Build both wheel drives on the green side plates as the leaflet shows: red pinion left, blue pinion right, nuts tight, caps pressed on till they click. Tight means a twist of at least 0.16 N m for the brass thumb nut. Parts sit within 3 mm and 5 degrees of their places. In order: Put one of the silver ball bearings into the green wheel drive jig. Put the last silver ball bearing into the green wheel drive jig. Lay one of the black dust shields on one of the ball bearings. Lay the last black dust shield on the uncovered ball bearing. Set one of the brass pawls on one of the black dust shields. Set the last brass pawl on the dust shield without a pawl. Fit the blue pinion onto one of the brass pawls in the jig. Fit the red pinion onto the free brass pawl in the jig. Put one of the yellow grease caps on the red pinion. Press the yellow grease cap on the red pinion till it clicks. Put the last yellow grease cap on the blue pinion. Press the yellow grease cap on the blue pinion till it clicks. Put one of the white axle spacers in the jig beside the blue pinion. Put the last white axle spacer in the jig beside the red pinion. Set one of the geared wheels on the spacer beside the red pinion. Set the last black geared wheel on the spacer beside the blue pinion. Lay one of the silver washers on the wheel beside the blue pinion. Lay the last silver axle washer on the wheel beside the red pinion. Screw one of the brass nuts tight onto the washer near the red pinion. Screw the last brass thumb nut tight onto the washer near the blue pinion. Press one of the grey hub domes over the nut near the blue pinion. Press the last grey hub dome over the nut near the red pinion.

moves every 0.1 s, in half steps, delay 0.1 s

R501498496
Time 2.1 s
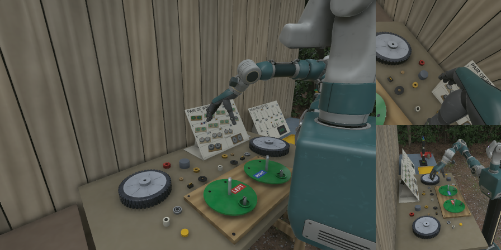C518 R531560439500600500417500556096t515488623i521606624m504606625r487607622l472604602e634516434

hold
Ri501500500r500489501l500498501
Ri502500500m501500500r500458494l502476507
Rm502500500r502436467l506446496
Rm502500500r503448447l507438468
Ri501500500r502476454l504461454
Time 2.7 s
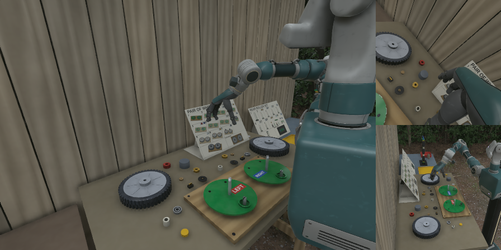C518 R531560439500600500417500556096t515488623i523605624m505606625r488565615l474579609e634516434

Rr501496475l502487462
Rr500500493l500501484
Rl501500495
R498496498r500500498
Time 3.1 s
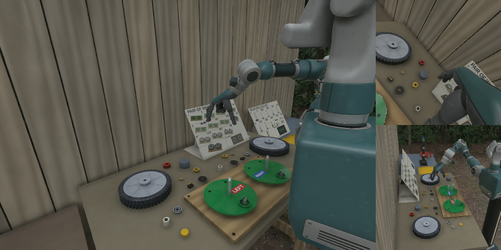C518 R531560439500600500417500556096t515488623i524605624m506606625r490540568l478539562e634516434

R498486498l500500498e502494502
R500474498e504480503
R501460496l500500499e504468503
R501450496e504460501
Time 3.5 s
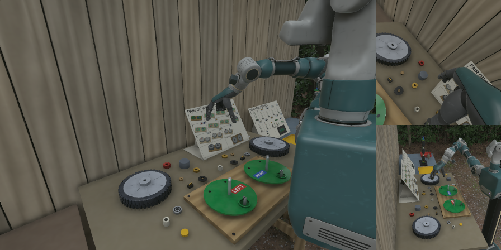C518 R531557439500600500417500556096t515488623i524605624m506606625r490540566l478539560e634511434

R501442496e502456498
R501446496e502458500
R501450496e502460502
R498450498e502458502
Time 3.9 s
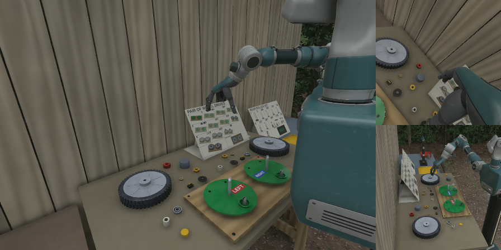C518 R531547439500600500417500556096t515488623i524605624m506606625r490540566l478539560e634504434

R498454498e502460502
R501456496e502462502
R501454496e504462503
R501450496e504460501
